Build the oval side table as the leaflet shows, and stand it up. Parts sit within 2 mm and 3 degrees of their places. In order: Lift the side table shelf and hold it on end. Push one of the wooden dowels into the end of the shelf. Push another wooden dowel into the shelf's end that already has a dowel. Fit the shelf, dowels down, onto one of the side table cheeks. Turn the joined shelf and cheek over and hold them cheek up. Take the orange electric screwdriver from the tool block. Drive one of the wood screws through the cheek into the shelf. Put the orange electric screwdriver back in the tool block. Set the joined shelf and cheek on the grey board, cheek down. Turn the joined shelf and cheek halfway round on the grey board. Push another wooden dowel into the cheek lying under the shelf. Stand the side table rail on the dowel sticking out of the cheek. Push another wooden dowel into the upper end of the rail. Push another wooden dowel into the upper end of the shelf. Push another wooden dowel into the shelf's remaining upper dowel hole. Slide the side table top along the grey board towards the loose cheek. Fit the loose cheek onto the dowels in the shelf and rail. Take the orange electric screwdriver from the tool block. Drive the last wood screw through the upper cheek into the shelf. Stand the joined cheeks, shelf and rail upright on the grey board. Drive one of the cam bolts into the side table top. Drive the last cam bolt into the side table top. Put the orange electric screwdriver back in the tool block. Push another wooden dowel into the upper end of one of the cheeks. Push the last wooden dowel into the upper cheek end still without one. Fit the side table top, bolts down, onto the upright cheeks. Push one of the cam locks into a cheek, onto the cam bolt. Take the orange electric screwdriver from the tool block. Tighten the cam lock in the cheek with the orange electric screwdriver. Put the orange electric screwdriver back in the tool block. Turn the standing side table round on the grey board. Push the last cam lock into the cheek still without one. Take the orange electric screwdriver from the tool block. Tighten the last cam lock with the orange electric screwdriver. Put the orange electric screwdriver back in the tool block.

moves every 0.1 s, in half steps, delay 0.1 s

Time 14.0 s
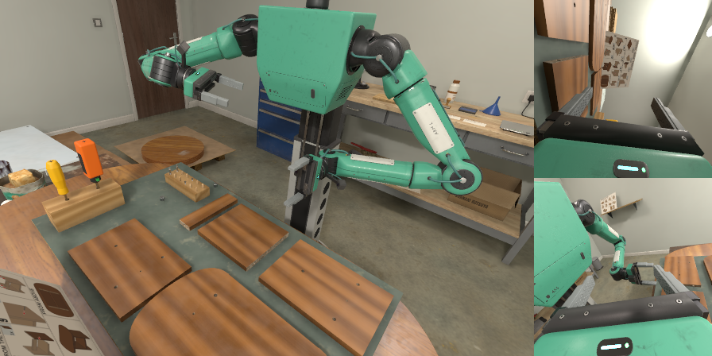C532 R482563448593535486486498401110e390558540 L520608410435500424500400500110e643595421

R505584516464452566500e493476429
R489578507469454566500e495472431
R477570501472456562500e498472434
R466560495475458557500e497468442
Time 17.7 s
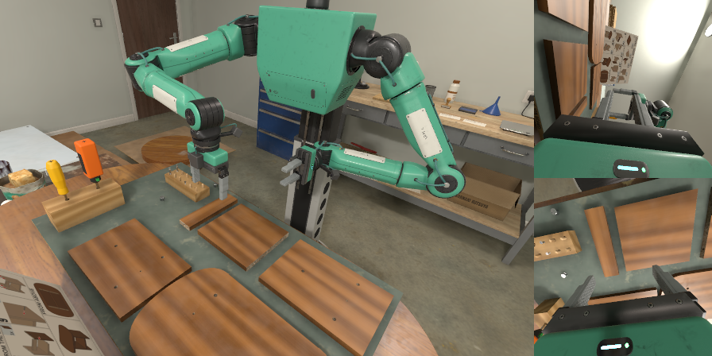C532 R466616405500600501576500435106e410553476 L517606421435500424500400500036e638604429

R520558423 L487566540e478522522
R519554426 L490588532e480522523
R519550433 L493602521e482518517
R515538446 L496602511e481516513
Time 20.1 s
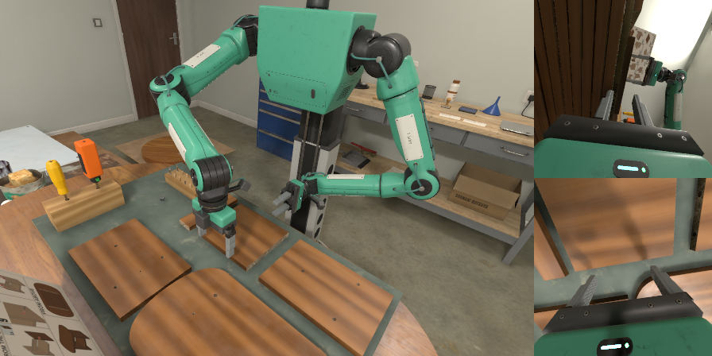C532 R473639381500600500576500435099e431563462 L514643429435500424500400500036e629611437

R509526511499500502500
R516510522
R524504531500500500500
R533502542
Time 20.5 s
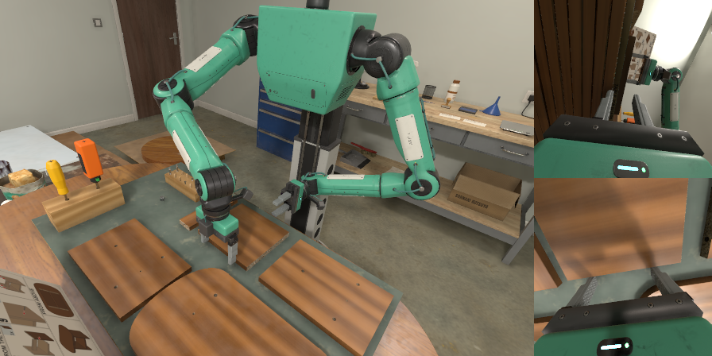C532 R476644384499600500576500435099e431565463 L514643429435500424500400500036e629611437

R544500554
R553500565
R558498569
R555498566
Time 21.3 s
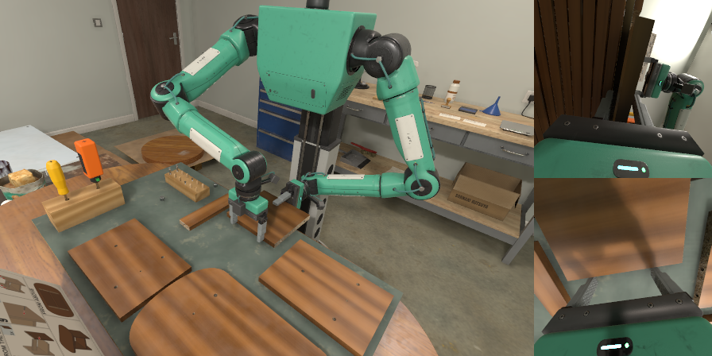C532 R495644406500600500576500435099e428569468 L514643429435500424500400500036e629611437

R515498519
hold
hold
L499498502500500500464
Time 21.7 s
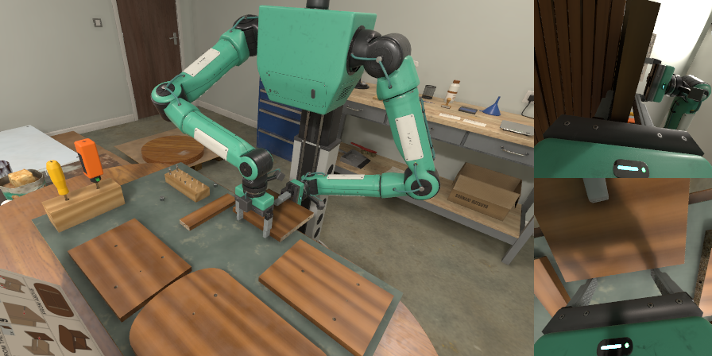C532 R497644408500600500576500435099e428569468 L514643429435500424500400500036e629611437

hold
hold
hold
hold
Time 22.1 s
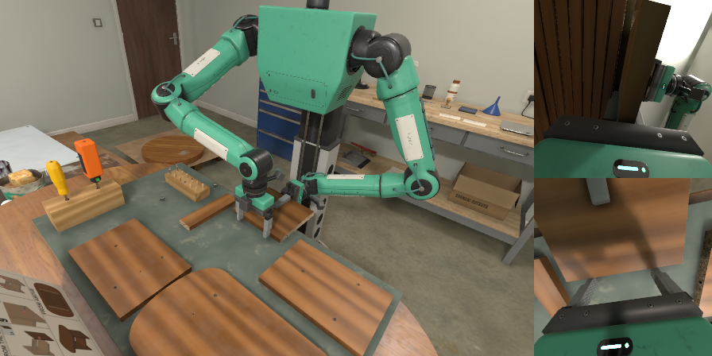C532 R497644408500600500576500435099e428569468 L514643429435500424500400500016e629611437

hold
hold
hold
hold
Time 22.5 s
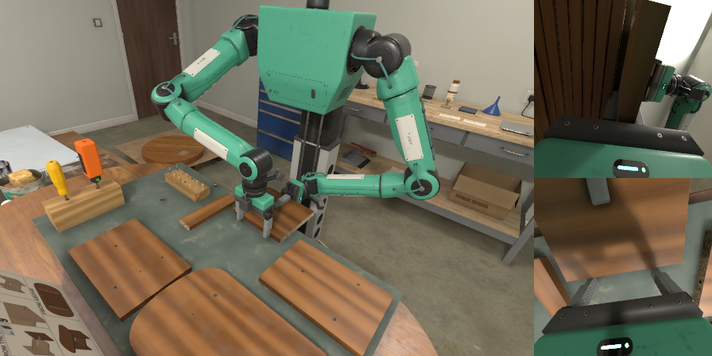C532 R497644408500600500576500435099e428569468 L514643429435500424500400499016e629611437

hold
hold
hold
hold
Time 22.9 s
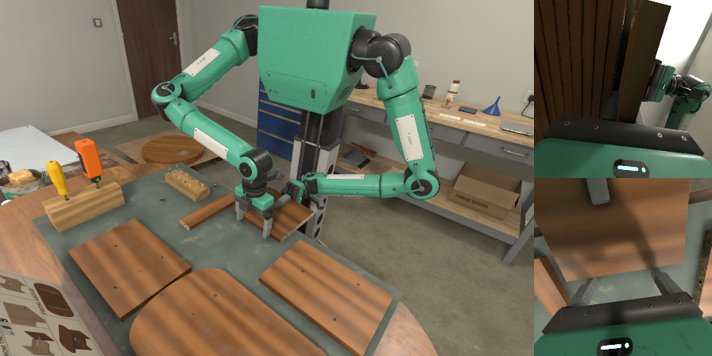C532 R496644408500600500576500435099e428569468 L514643429435500424500400499016e629611437

hold
hold
hold
hold
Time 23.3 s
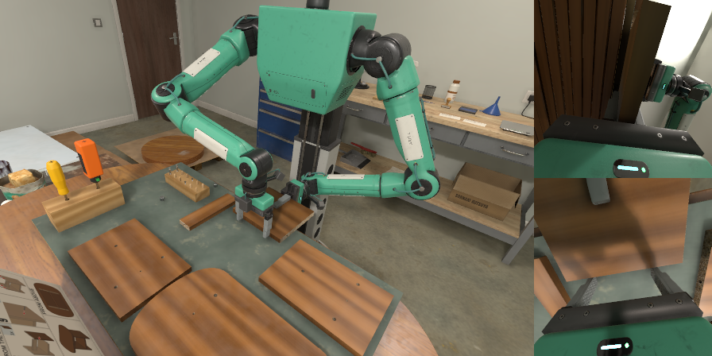C532 R496644408500600500576500435099e428569468 L514643429435500424500400499016e629611437

hold
hold
hold
R493478496
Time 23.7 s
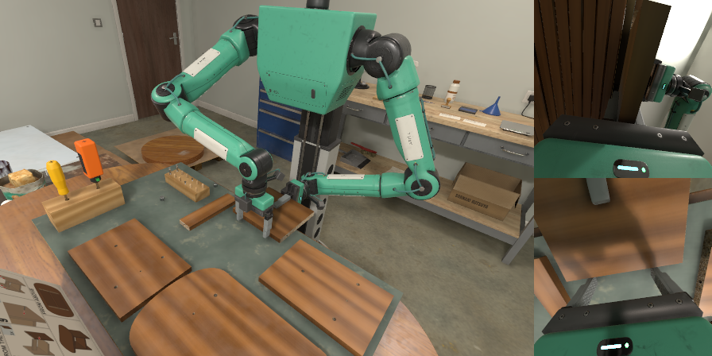C532 R496644408500600500576500435099e428569468 L514643429435500424500400499016e629611437

R484456491
R470438503
R453434521 L501496504
R432450541 L499484504
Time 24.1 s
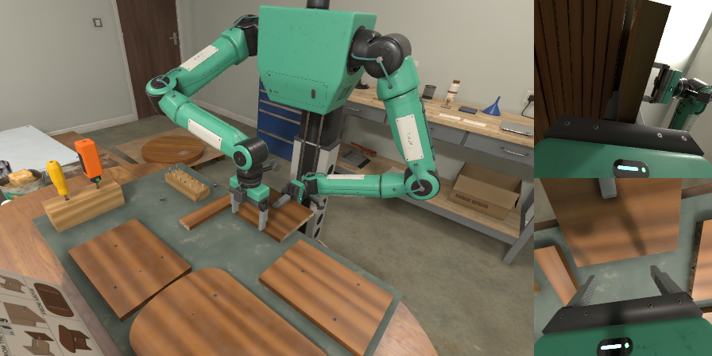C532 R490632408500600500576500435099e421562470 L514643429435500424500400499016e629611437

R415472557 L499472504
R410484566 L499468502
R410486566 L501470503
R414488565 L502480501
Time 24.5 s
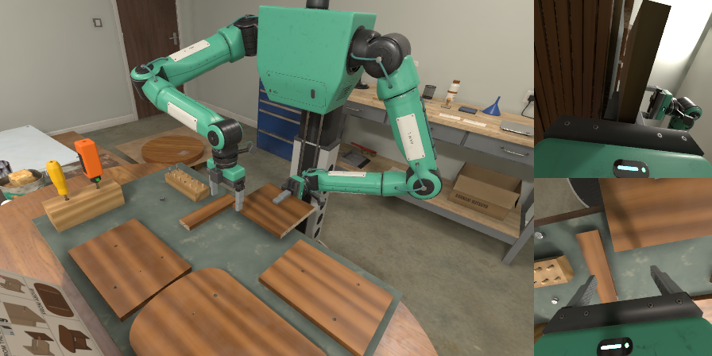C532 R470628421500600500576500435099e405557486 L514638430435501424500400499016e631610437

R421492565
R438492558
R454492546500500500481 L499498502
R474492528
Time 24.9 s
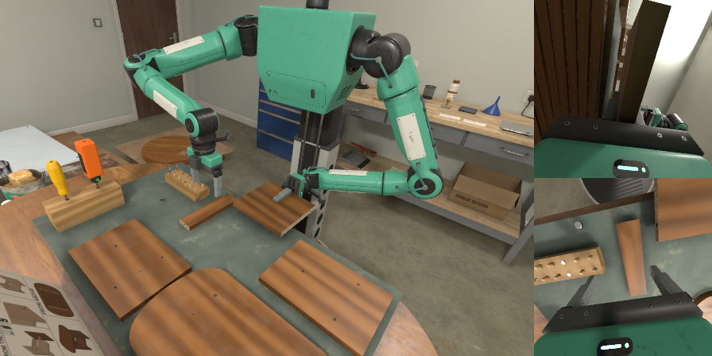C532 R455626434500600499576499435087e396553502 L514637430435500424500400500016e631610436

R489494513501500503460 L500496500499498502500
R499496504501500503463 L494486498507500511500
R501498503500502500461 L487476496517500520500
R499498504 L479466493524500529500e487504489
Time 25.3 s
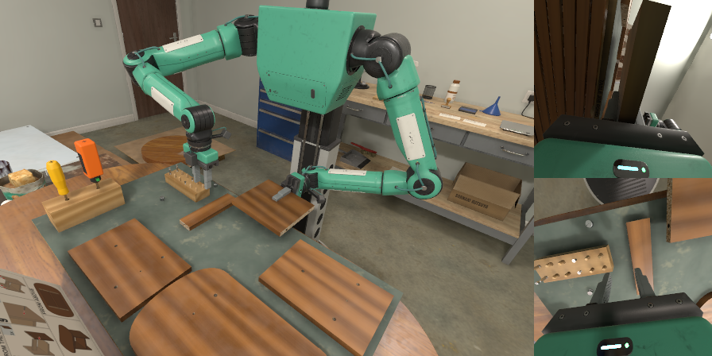C532 R454626435500600500575500434022e395553504 L512635429435500424508401493016e630610437

R493498510500500500500 L473458491528500536500
R479500525 L473458491530500537500
R467506538 L473456491532500538500
R469518538 L473458493532500538500
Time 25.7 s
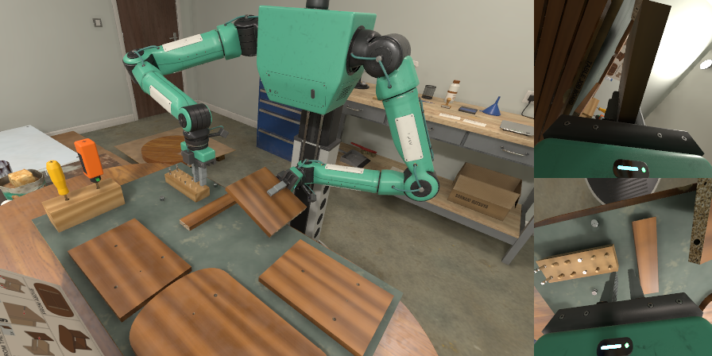C532 R449627440500600500575500434020e392552510 L505625426435501424537413467016e627612435

R476524530 L471458491530500539500
R488516517 L472460489530500539500e477508495
L474464490532500538500e477508495
R502498501 L473468491532500538500
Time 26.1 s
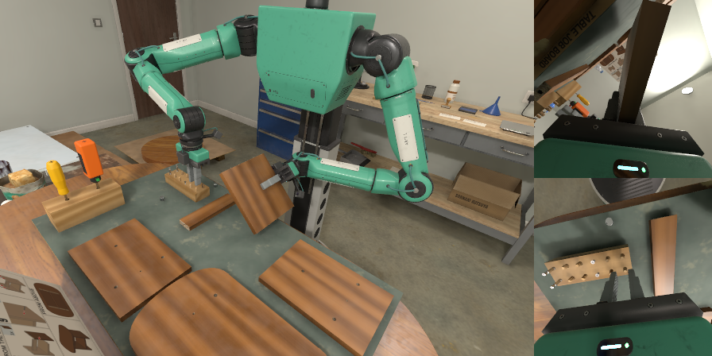C532 R446630443500600500575500434020e391553515 L499618424435501424557434451016e622614435

L473472491530500537500
L473482491530500537500
L473490491532500538500
L473500491532500538500
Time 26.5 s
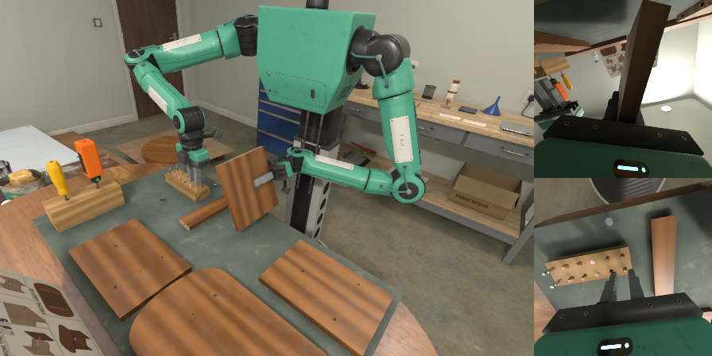C532 R446630443500600500575500434020e391553515 L493614422435501424572467438016e617616437

L473506491530500537500e476508503
L479514493526500531500e479506500
L485518495518500523500
L494520498509500511500
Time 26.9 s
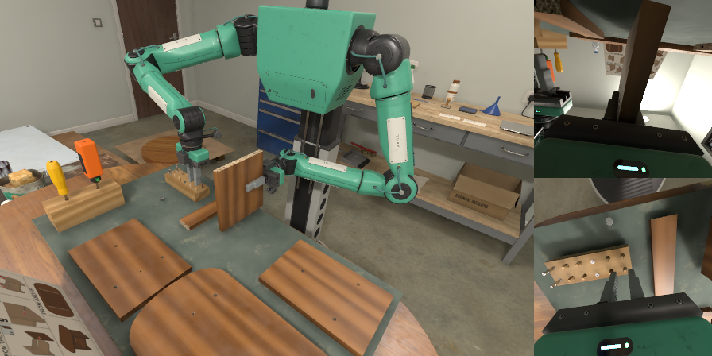C532 R446630443500600500575500434020e391553515 L487618420435501424576497435016e613618439

L500518500503500505500
L502510501
hold
hold
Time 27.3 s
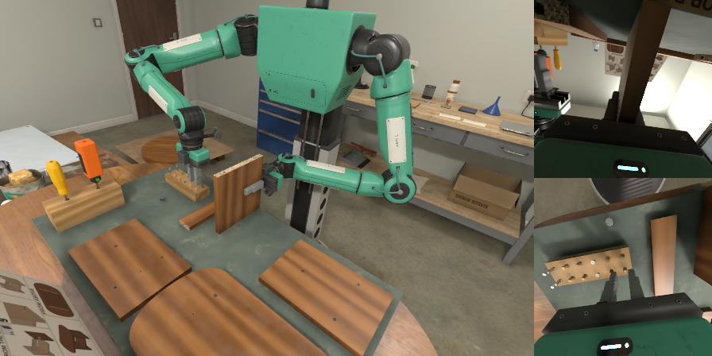C532 R446630443500600500575500434020e391552515 L487619420435500424576500435016e613618439

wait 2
R503498499
hold
R501498498
hold
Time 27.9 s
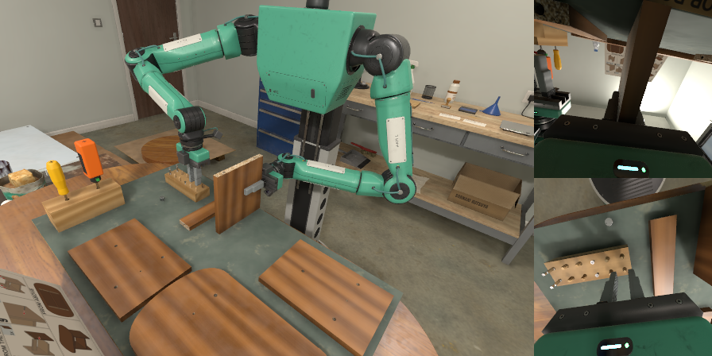C532 R446630443500600500575500434020e391553515 L487619420435500424576500435016e613618439

hold
hold
hold
R505512497 L502502501
R506524495 L501500503500500500500
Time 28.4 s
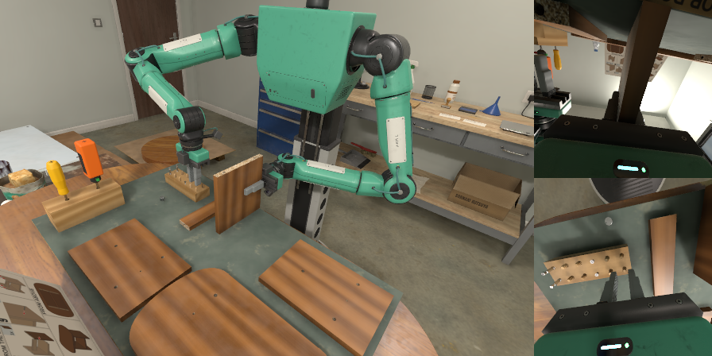C532 R447631443500600500575500434020e392553514 L487619420435500424576500435016e613618439

R505528497500498500500
R502524501
R501514503500500500500
hold
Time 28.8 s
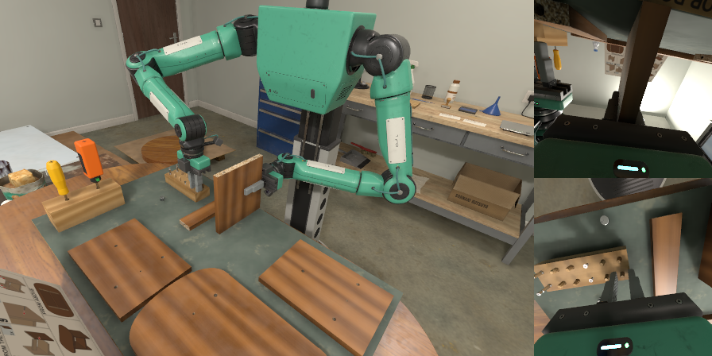C532 R447636442500600500576500435020e393556513 L487619420435500424576499435016e613618439

hold
R502498501500500500480
hold
hold
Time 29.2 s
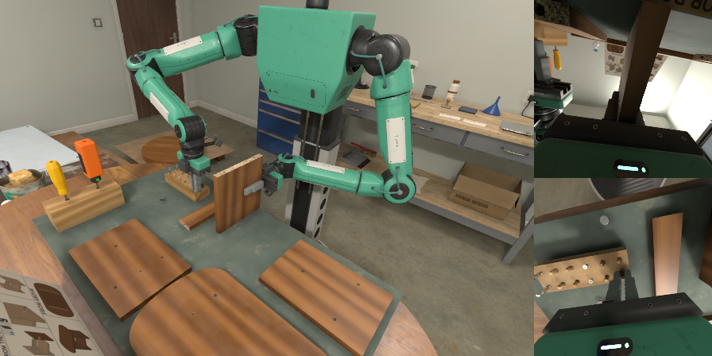C532 R447636442500600500576500435006e393556513 L487619420435500424576499435016e613618439

hold
R502494501
R502478501
R504460499
R515444499
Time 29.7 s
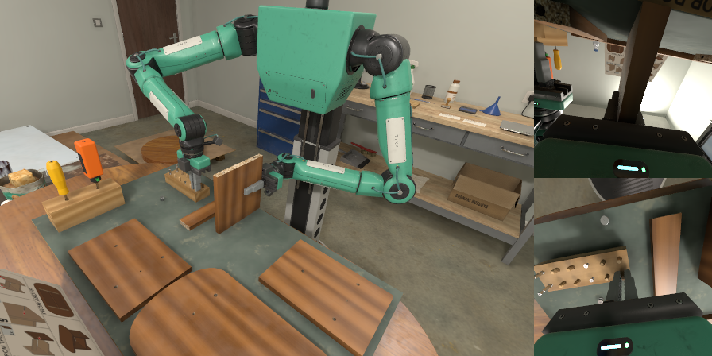C532 R447633442500600500576500435006e392554513 L487619420435500424576499435016e613618439

R531434495
R550430489
R566430483
R573430481
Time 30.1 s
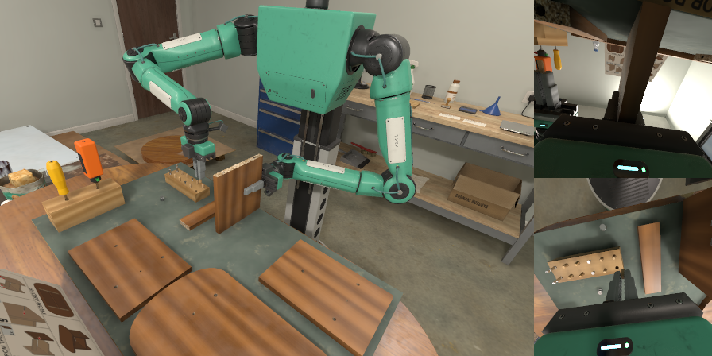C532 R455619440500600500576500435006e393549506 L487619420435500424576499435016e613618439

R575428482 L502500501
R573428483
R571428481
R573432481
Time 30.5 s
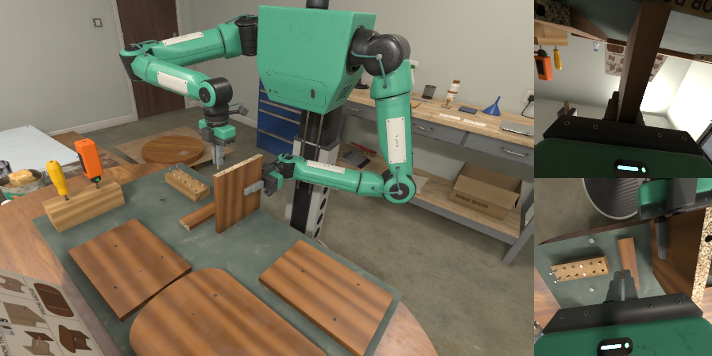C532 R473601435500600500576500435006e398545491 L487620420435500424576500435016e613618439

R573432481
R571436483
R568444484
R557466487
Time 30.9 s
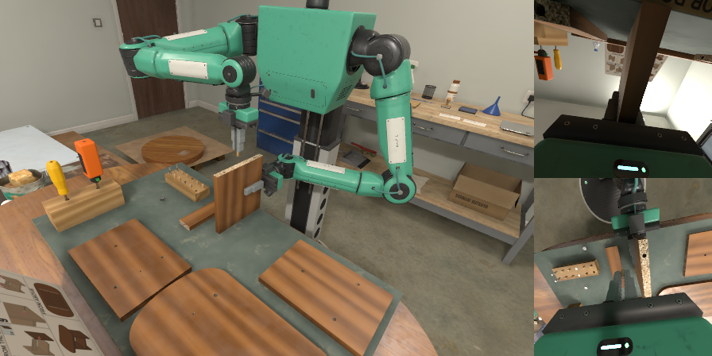C532 R487589431500600500576500435006e407539475 L487619420435500424576500435016e613618439

R541488490
R522498497
hold
hold
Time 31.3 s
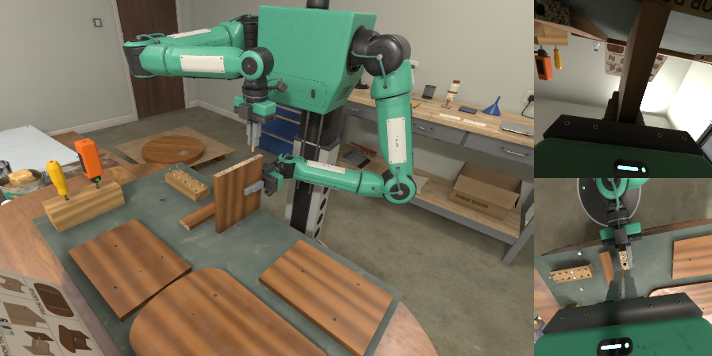C532 R495586430500600500576500435006e411538471 L487619420435500424576500435016e613618439

hold
hold
R502498501499500502500
R506502502
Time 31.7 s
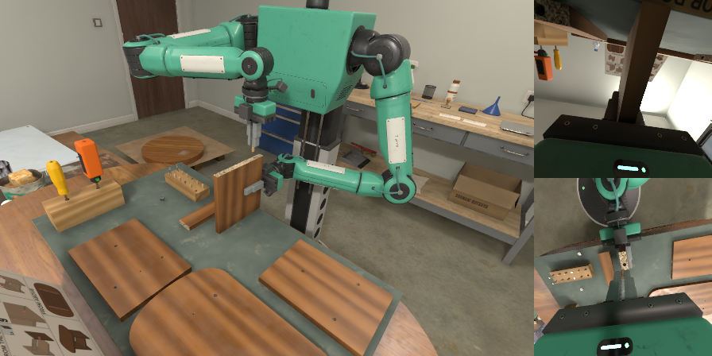C532 R494586430500600500576500435006e411538470 L487619420435500424576500435016e613618439

R510506503
R511512504
R508520502
R501520503
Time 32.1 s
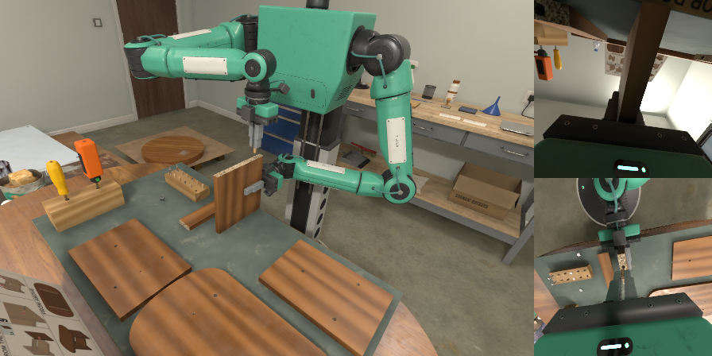C532 R496588430500600500576500435006e413540469 L487620420435500424576500435016e613618439

R496516499
R496514499
R500514500
R501512503497500501500
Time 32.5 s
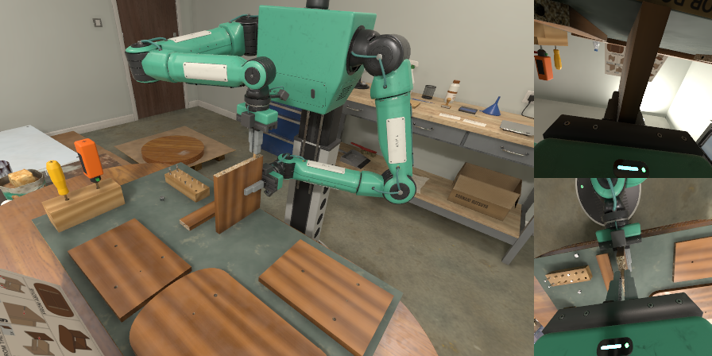C532 R496592430500600500576500435006e413542470 L487620420435500424576500435016e613618439

hold
hold
hold
hold
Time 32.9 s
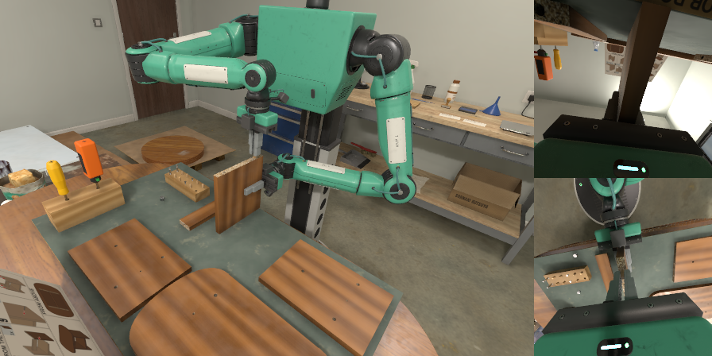C532 R496593429499600499576500435006e412542470 L487620420435500424576500435016e613618439

hold
R501500503500500500510
R501502503501500498508
hold
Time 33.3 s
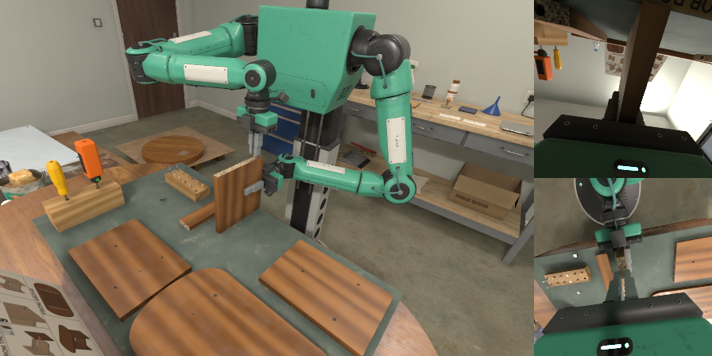C532 R496593430499600499576500435015e412543470 L487620420435500424576500435016e613618439

hold
R502494501
R502486501
R501476503
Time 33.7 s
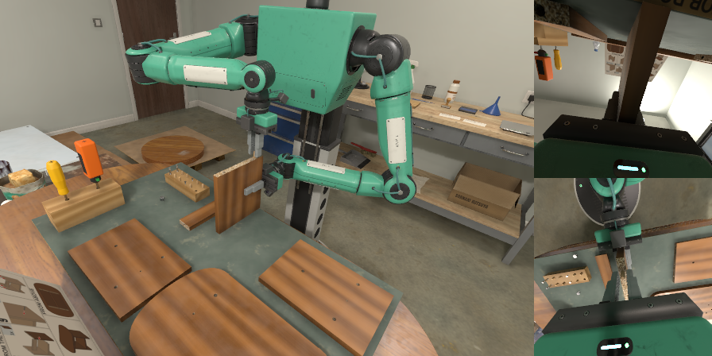C532 R496593429500600499576500435014e412542470 L487620420435500424576500435016e613618439

R501472503
R501474503
R502484501
hold
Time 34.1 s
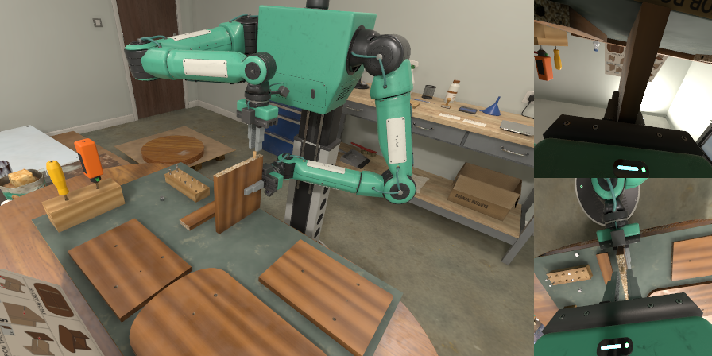C532 R496588429500600499576499435014e412539470 L487620420435500424576500435016e613618439

hold
R501500504499500502486
hold
hold
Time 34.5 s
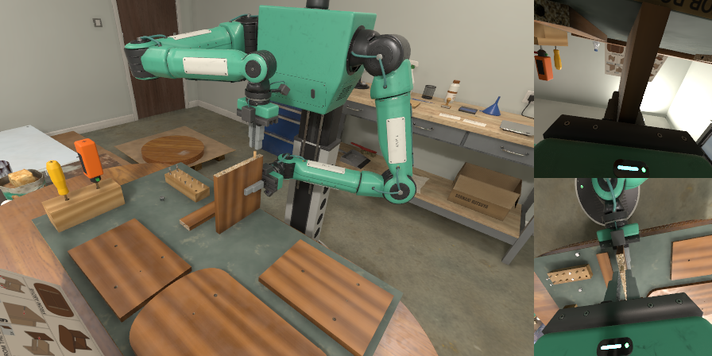C532 R496588429499600499576500435000e413539469 L487620420435500424576500435016e613618439

hold
hold
R500506500
R500516500
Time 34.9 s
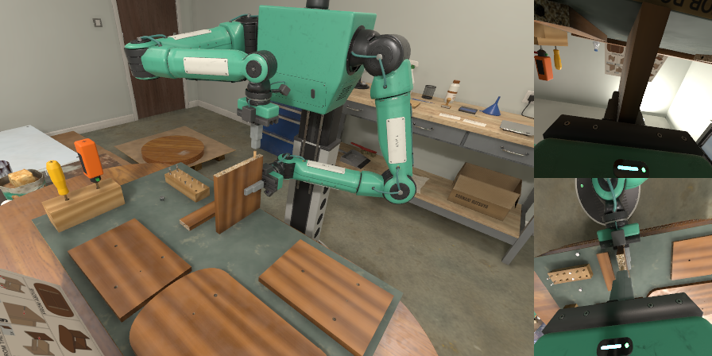C532 R496589429499600499576500435000e413539469 L487620420435500424576500435016e613618439

R501522503
R501524503
R501526503
R499532502
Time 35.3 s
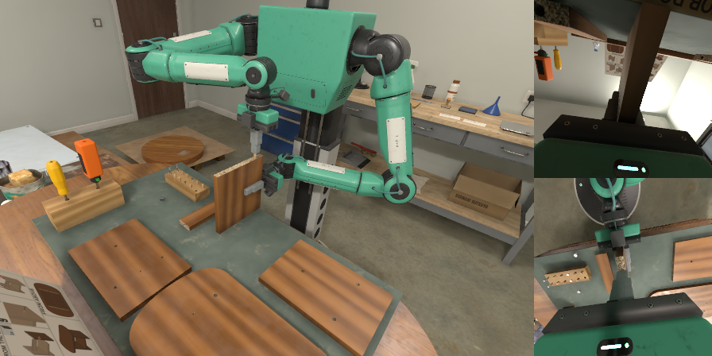C532 R496593429499600499576500435000e413542470 L487620420435500424576499435016e613618439

R499534502
R499534502503500499500
R499530502
R497530501502500501500
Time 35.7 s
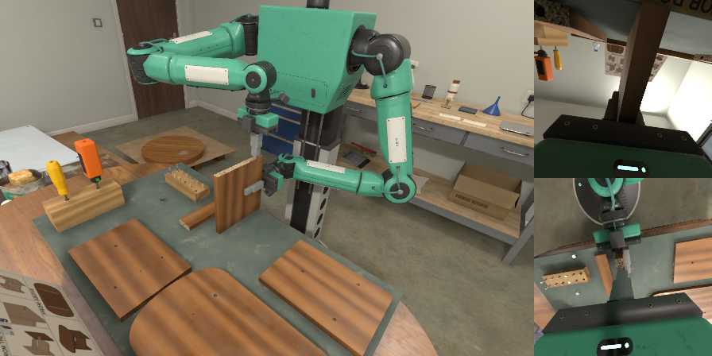C532 R496594429500600499576500435000e413543470 L487620420435500424576500435016e613618439

hold
R499530502
hold
R499528504
R499510504
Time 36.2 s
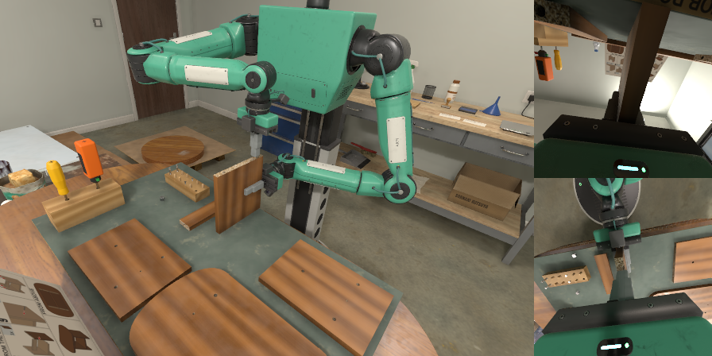C532 R496594429499600499576500435000e413543470 L487620420435500424576500435016e613618439

R496488505
R482464511
R465450518
R445488527
